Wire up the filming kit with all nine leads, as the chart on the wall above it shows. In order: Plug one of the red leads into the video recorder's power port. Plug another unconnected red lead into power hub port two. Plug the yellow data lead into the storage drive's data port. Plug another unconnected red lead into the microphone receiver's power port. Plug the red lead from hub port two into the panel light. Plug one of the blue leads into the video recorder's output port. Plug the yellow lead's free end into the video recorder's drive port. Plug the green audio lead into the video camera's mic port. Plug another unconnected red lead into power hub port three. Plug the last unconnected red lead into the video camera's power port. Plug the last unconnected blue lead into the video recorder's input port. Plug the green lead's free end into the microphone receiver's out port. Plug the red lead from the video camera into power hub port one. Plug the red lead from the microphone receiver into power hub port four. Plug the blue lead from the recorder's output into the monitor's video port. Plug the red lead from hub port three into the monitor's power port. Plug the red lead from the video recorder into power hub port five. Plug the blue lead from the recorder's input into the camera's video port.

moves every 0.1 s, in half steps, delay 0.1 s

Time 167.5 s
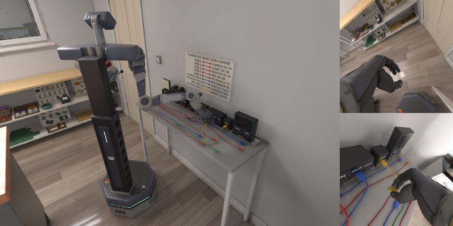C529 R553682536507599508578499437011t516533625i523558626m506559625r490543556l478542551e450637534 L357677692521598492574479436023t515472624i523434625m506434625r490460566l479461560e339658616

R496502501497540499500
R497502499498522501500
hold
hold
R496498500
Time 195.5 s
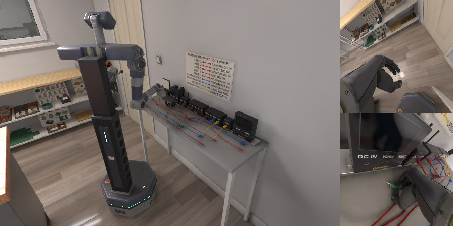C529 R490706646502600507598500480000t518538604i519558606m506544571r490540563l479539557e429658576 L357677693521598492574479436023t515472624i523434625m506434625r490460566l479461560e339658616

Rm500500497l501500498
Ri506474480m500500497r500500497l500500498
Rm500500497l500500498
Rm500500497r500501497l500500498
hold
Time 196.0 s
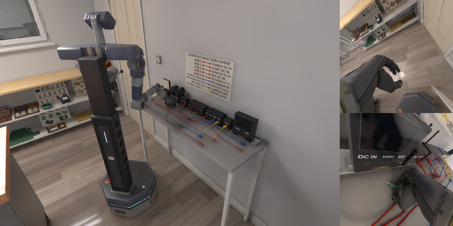C529 R490706646502600507598500480000t518539604i519558607m506544567r490540559l479540554e429658576 L357677693521597492574479436023t515472624i523434625m506434625r490460566l479461560e339658616

R499494498i506473479m500501498l500501498
R499482498
R499462496m500501498r500501499
R496442491
R493436486501510502500r500501499l500501499
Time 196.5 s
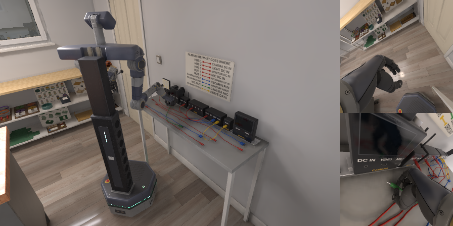C529 R490702646502600507598500480000t518539604i519559607m506545563r490541557l478541551e429658576 L357677693521598492574479436023t515472624i523434625m506434625r490460566l479461560e339658616

R489450481500526504500
R489470481501544504500
R492488484502564506500r499502499
R494498489503572507500
R496500495505572507500
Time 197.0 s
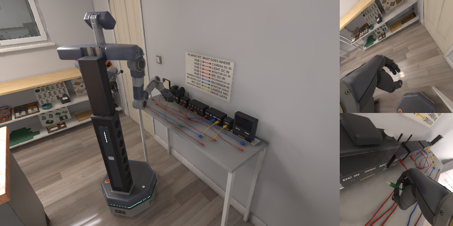C529 R488691642501600508586503450000t518539604i519559607m506545562r490542556l478542551e433659581 L357677692521597492574479436023t515472624i523434625m506434625r490460566l479461560e339658616

R499498496504560505500
R499498498503536503500
R499500498501518502500
hold
R499498498
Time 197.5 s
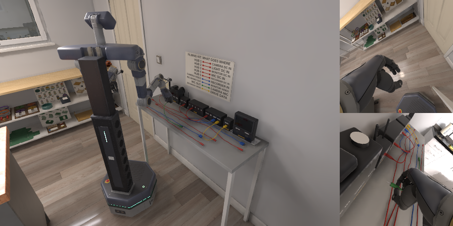C529 R488691641501599511556508417000t518539604i519559607m506545562r490543555l478542550e440659590 L357677693521598492574479436023t515472624i523434625m506434625r490460566l479461560e339658616

hold
hold
R503502503
R509504507
R518506515500502500500
R525510521500504500500
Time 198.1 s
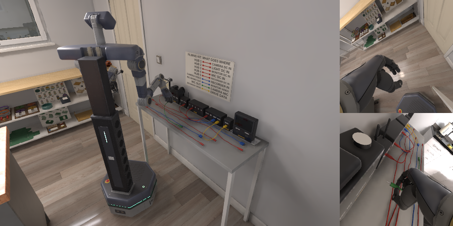C529 R489691642501599511555508417000t518539604i519559607m506545562r490543555l478542550e441658591 L357677693521598492574479436023t515472624i523434625m506434625r490460566l479461560e339658616

R528512524500506500500
R528510524
R522506518500502500500t505524482i507473478
R514504510502502499500
R509502507502502499500
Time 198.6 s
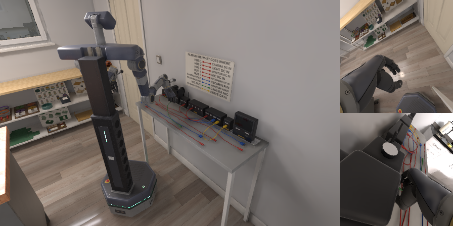C529 R496694648501599510552508415000t518539604i519558607m506545562r490543555l478542550e446657598 L357677693521598492574479436023t515472624i523434625m506434625r490460566l479461560e339658616

R507498506
R507498506
R508500504
hold
R505498502
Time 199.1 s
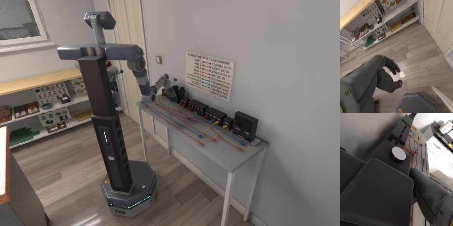C529 R498695650501599510551508415000t518539604i518558607m506545562r490543555l478542550e448656600 L357677692521597492574479436023t515472624i523434625m506434625r490460566l479461560e339658616

hold
hold
R505496502
R507496502
R508496499
R506498498
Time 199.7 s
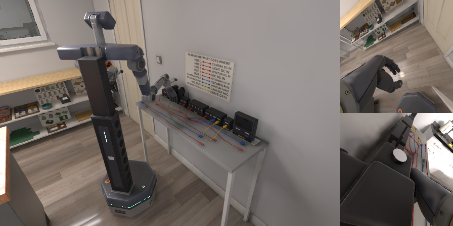C529 R499694650502599511551508415000t518539604i518558607m506545562r490543555l478542550e448656601 L357677693521597492574479436023t515472624i523434625m506434625r490460566l479461560e339658616

R506500498
R504502500
hold
hold
R501498502
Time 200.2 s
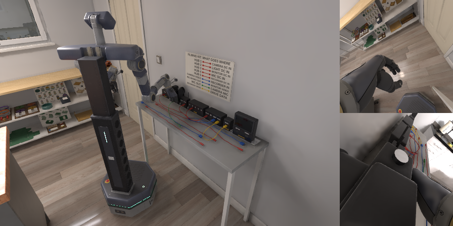C529 R499695650502599511551508415000t517539604i518558607m506545562r490543555l478542550e448656601 L357677693521597492574479436023t515472624i523434625m506434625r490460566l479461560e339658616

hold
R503498501
hold
hold
R503498503
R506498504
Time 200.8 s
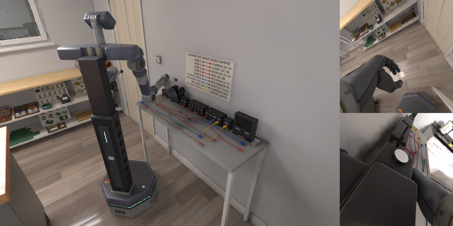C529 R499695650502599510551508415000t517539604i518559607m506545562r490543555l478542550e448656601 L357677693521597492574479436023t515472624i523434625m506434625r490460566l479461560e339658616

R508498505501502497500
R512498508503504497500
R515496511503504497500
R518496515503504497500
R518498515503504497500
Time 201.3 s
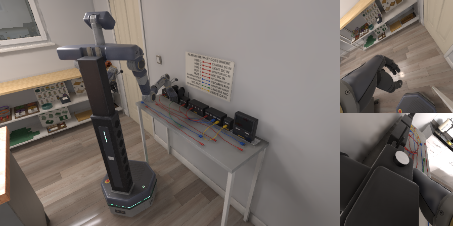C529 R500695651504599511549508413000t516540604i518559607m506545562r490543555l478542550e449656602 L357677692521597492574479436023t515472624i523434625m506434625r490460566l479461560e339658616

R516498513501502497500
Rt507524480i507473479
R515496511501500497500
hold
R513496512
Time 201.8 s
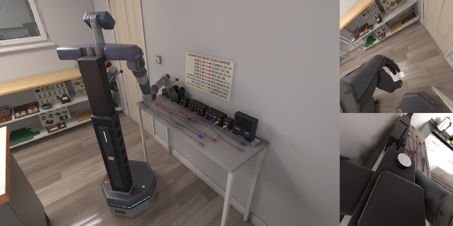C529 R501695652505599511546507412000t514540604i518559607m506545562r490543555l478542550e449655603 L356677692521597492574479436023t515472624i523434625m506434625r490460566l479461560e339658616

hold
hold
R506498504
R500498500
R496500495
R493500492t505519486i505478485
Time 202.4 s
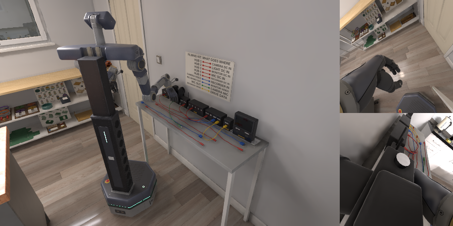C529 R501695652506599512547508412000t515540604i518559607m506545562r490543555l478542550e449656602 L357677693521597492574479436023t515472624i523434625m506434625r490460566l479461560e339658616

R493500492t501507496i501491496
Rt499500500i500501500
Rt500499500i500502500
Rt500498500i500503500
R494500496
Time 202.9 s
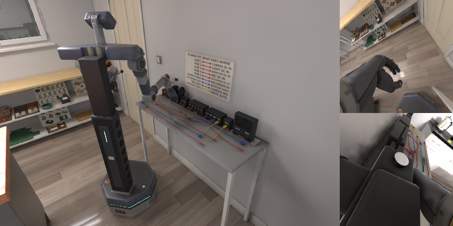C529 R500695651505599512547508412001t515537605i518561607m506545562r490543555l478542550e448656601 L357677693521598492574479436023t515472624i523434625m506434625r490460566l479461560e339658616

hold
hold
R499498498
R497492497
R493482494
R482470485
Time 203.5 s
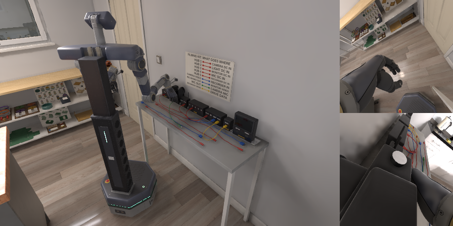C529 R499694650505599512547508412002t515536604i518562607m506545562r490543555l478542550e448656601 L357677693521598492574479436023t515472624i523434625m506434625r490460566l479461560e339658616

R467464476t501497501i500499500m500499505r500499502l500499501e472506489
R458472473500494500500t502496501m500498507r500498506l501498505e454508485
R455484476500486500500m500499508r500498504l500499504e451508478
R457494488498468501500t501498501i499500500m500500506r500499507l501499506e463508465
R458498501497448499500t501499501m500500504r500499505
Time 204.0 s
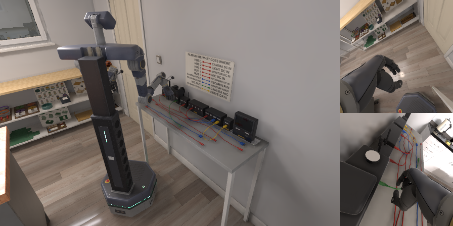C529 R491688645505599512551508415004t517533605i518561607m506543569r490541560l478540554e439658597 L357677693521598492574479436023t515472624i523434625m506434625r490460566l479461560e339658616

R457500510497436499500r500499504l501499504
R456500514497430499500m500500502r500500502l500500502
R457498516497428497500r500500501
R454498515497428497500
R454500515499428496500
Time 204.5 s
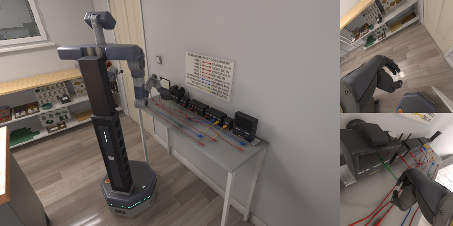C529 R479687648499599510591505458005t517532606i518562607m506543574r490540566l478539559e434659582 L357677693521598492574479436023t515472624i523434625m506434625r490460566l479461560e339658616

R455500517499428498500
R455500517499428498500
R455500517500428496500
R458508514500430496500
R462518512501438497500
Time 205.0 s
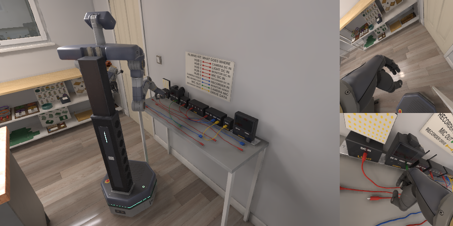C529 R467688653497600507597502526005t517532606i518562607m506543574r490540566l478539559e431656566 L357677693521597492574479436023t515472624i523434625m506434625r490460566l479461560e339658616

R472526511502456499500
R482530504502474499500
R492520501500488500500
hold
hold
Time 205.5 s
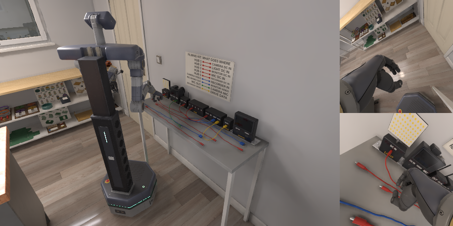C529 R460694655496600505581500559005t517532606i518562607m506543574r490540566l478539559e431654559 L357677693521597492574479436023t515472624i523434625m506434625r490460566l479461560e339658616

hold
R495506504502500499500
R491516510
R491528510
R495538504
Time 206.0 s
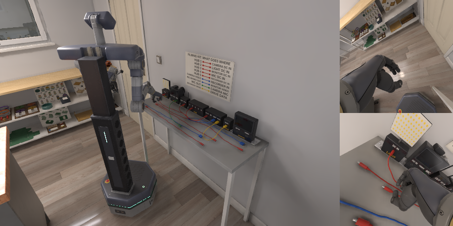C529 R459696657496600506580500559005t517532606i518562607m506543574r490540566l478539559e431654559 L357677693521598492574479436023t515472624i523434625m506434625r490460566l479461560e339658616

R498540501
R499538498
R499526498
R499512498t500504500i500496500
Rt500505500
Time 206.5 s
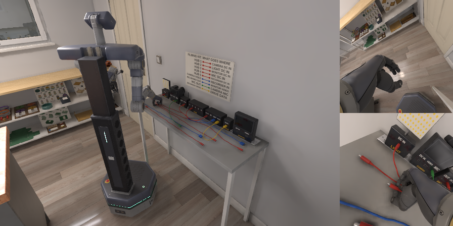C529 R459705658496600506581500559005t517532606i518562607m506543574r490540566l478539559e431654560 L357677693521598492574479436023t515472624i523434625m506434625r490460566l479461560e339658616

Ri500496500
Rt500499500i500498500
Rt501509494i502489494m500500499r500500499l501500499
Rt503521486i505479486m500500497r500500497l501500497
Rt505528478i507473478
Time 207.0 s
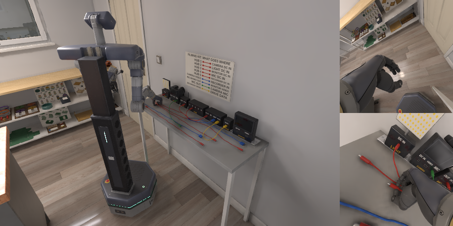C529 R459705658496600506581499559000t518537605i519558607m506543573r490540565l479539559e431654560 L357677693521598492574479436023t515472624i523434625m506434625r490460566l479461560e339658616

R497502497m500500497r500500497l501500497
Rt504527480i506474479m500500497r500500497
Rm500500497l500500498
Ri507473479m500500497r500500497l500500498
R499500496t504527479i506472478m500500497l500500498
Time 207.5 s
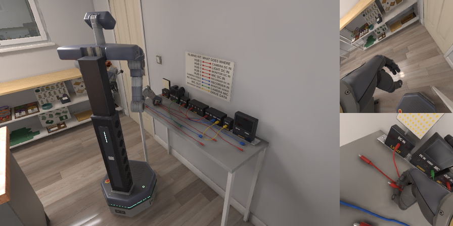C529 R459705658496600506581499559000t518539605i519558607m506543568r490540561l479539555e431654560 L357677693521598492574479436023t515472624i523434625m506434625r490460566l479461560e339658616

R499490496i507472478m500500497r500501497l500501498
R504474492
R517446477500506500500i507471477m500501498r500501498l500501498
R534426455499514503500
R554430428498530505500
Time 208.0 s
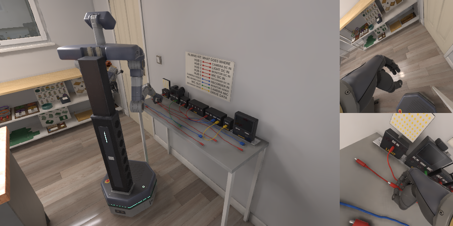C529 R461697654496600506582500557000t518539605i518559607m507544564r490541557l478541552e431653558 L357677693521597492574479436023t515472624i523434625m506434625r490460566l479461560e339658616

R571446409496548508500t505527478m500501498r500501499l500501499
R576468401495562510500
R578486400495568510500
R578496400497570510500
R578500400498570511500
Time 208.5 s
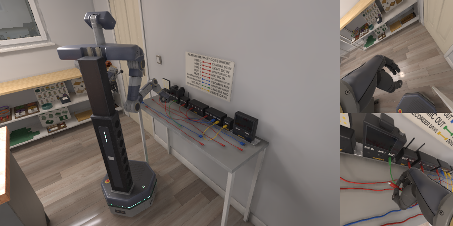C529 R481687629491599507599509508000t518540605i518559608m506545562r490542556l478542551e423651555 L357677693521597492574479436023t515472624i523434625m506434625r490460566l479461560e339658616

R577500398500570513500
R577500398502568512500
R578500400504568509500
R579500402504568509500
R574500406505566509500
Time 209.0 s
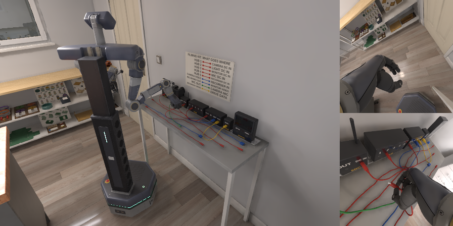C529 R503687603487598517582521447000t518540605i518559608m506545562r490542556l478542551e421656570 L357677693521597492574479436023t515472624i523434625m506434625r490460566l479461560e339658616

R565500416505558507500
R546498440503542503500
R525498465502524499500
R509498484500510500500
R502498495
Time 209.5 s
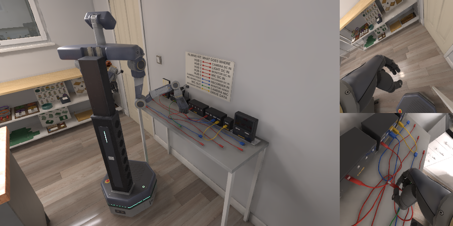C529 R516687587491596527553527420000t518540605i518559608m506545562r490542556l478542551e432659588 L357677693521598492574479436023t515472624i523434625m506434625r490460566l479461560e339658616

R500498500497500499500
hold
hold
hold
R506504504
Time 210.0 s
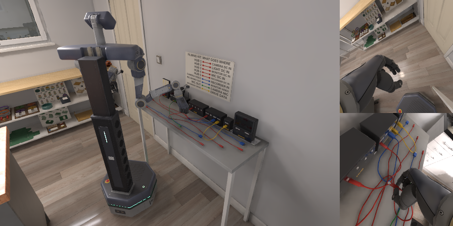C529 R516687587491596525553526419000t518540605i518559608m506545562r490542556l478542551e433659588 L357677693521598492574479436023t515472624i523434625m506434625r490460566l479461560e339658616

R515510511502500499500
R528520524
R540526534
R546524538501502497500
R548518537
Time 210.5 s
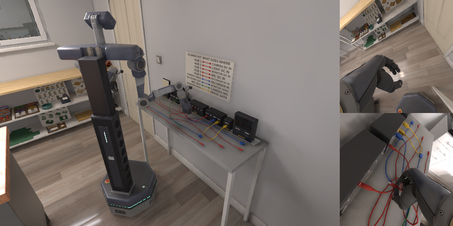C529 R524692593491596526553527420000t518540605i518559608m506545562r490542556l478542551e437659592 L357677693521598492574479436023t515472624i523434625m506434625r490460566l479461560e339658616

R544510533
R538502526
R529498519
R518498513
R512498508502502499500
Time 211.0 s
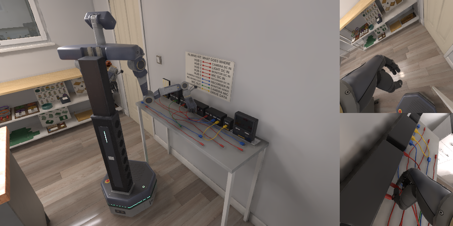C529 R534694601492596527553527419000t518540605i518559608m506545562r490542556l478542551e448656601 L357677693521598492574479436023t515472624i523434625m506434625r490460566l479461560e339658616

R511498507503504497500
R512498510502506495500
R516498513502508495500
R518498515
R519496516501502497500
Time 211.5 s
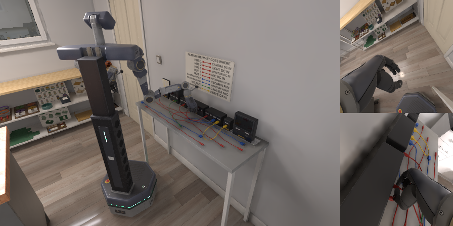C529 R536694602496596529548527417000t515540605i518559608m506545562r490542556l478542551e449656603 L357677692521597492573479436023t515472624i523434625m506434625r490460566l479461560e339658616

R516496515501500497500
R516498513
hold
R513498512
hold
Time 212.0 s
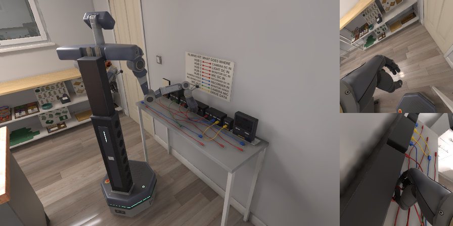C529 R537694603496596529547527416000t514540605i518559608m506545562r490542556l478542551e450655603 L356677692521597492573479436023t515472624i523434625m506434625r490460566l479461560e339658616

hold
R507498506
R500498500
R495500493
R490500491t506521484i506476483r500501500
Rt501508496i501491496
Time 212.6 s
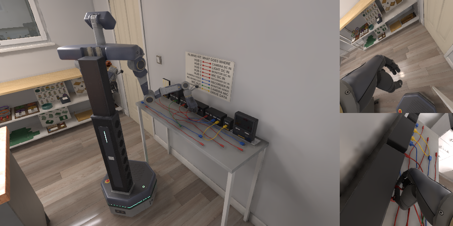C529 R537694602497596529549527417000t515540605i518559608m506545562r490542556l478542551e448656602 L357677693521598492574479436023t515472624i523434625m506434625r490460566l479461560e339658616

R493500492t499500500i500501500r500499500
Rt499498500i500502500r500499500
Rt499497499i500503499
Rt499497499i499503499
Ri499503500
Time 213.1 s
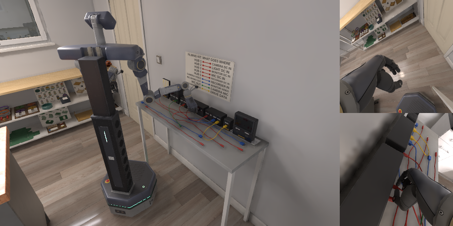C529 R536694601497596529549527417002t515536605i518562608m506545562r490542556l478542550e448656602 L357677692521598492574479436023t515472624i523434625m506434625r490460566l479461560e339658616

Rt500497500i500500501m500500501r500500501l500500501
Rt501497501i500499500m500499505r500500503l501497503
R497490497t502498502m500498507r500499503l500499504
R493482492t502499502m500498508r500499507l501498504
R483470483t502499501m500500506l500500505
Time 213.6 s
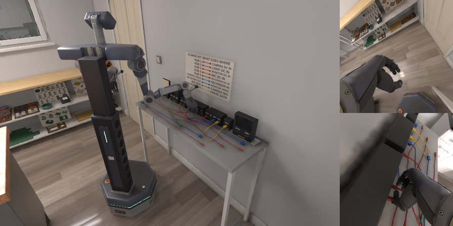C529 R536693601497596529549527417005t516533606i518562608m506543568r491541559l478540554e448656601 L357677693520598492574479436023t515472624i523434625m506434625r490460566l479461560e339658616

R469464473m500501504
R454472474500496500500m500500502r499500502l500500503
R443484485498488501500m500500502r500500502
R426492508496474500500
R411496536495458498500r500500501
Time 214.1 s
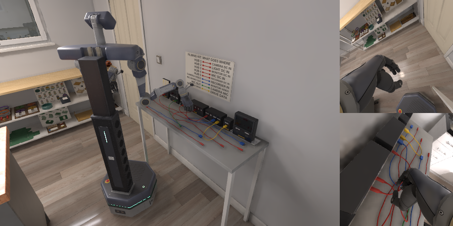C529 R524687596495596527554526420006t517532607i518562608m507543574r490540565l478539559e441658596 L357677692520598492574479436023t515472624i523434625m506434625r490460566l479461560e339658616

R400498552494448496500
R395500561493444494500
R391500562493442494500
R389500563495440493500
R392500564497440493500
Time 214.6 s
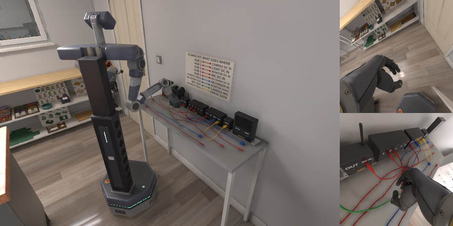C529 R493687613489598515590516460006t517532607i518562608m507543574r490540566l478539559e420653562 L357677693521598492574479436023t515472624i523434625m506434625r490460566l479461560e339658616

R392500564497440493500
R392500564497440493500
R392500564499442492500
R392500564500442494500e546490468
R391502562500442494500
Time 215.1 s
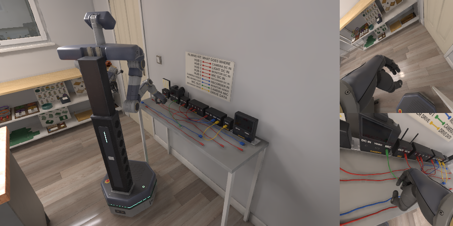C529 R463687630491599507599508515006t517532607i518562608m507543574r490540566l478539559e426647546 L357677693521597492574479436023t515472624i523434625m506434625r490460566l479461560e339658616

R391504562501442491500
R397508560504444492500
R416522549504454494500
R440536533503468497500
R468528516502482499500
